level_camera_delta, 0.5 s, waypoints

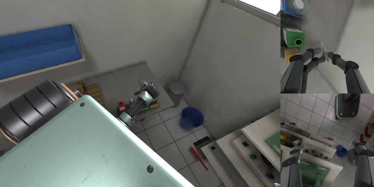R 516 508 -83, 0 100 0, -77 0 64, 126, tips 0 -75 146, 12 74 147, -12 74 147. L 10 665 533, -21 68 70, -43 -71 56, 10, tips 0 10 146, 12 -23 147, -12 -11 143. Base. Head 40 55. Camera 875, 0 82 57, 100 0 0

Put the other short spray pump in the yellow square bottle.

R500500501i500500500m500500500 L581497478464454440490t500495498m500507497 B500500500 E499500
